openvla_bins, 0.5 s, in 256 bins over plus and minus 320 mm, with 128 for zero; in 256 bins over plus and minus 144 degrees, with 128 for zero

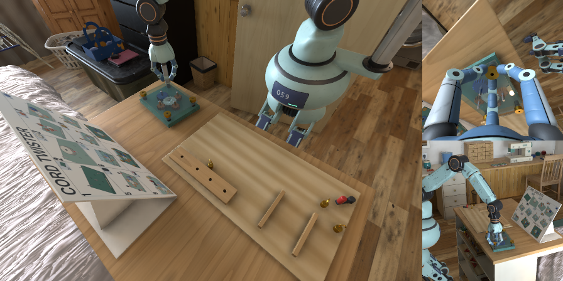R -182 -254 784, 1 63 78, 96 21 -18, 19, tips 0 -18 146, 15 8 146, -15 8 146. Base. Camera 1306, -2 -63 -78

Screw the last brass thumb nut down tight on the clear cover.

128 128 129 128 128 128 7 128 128 128 128 128 128 128 128 128 128 128 128
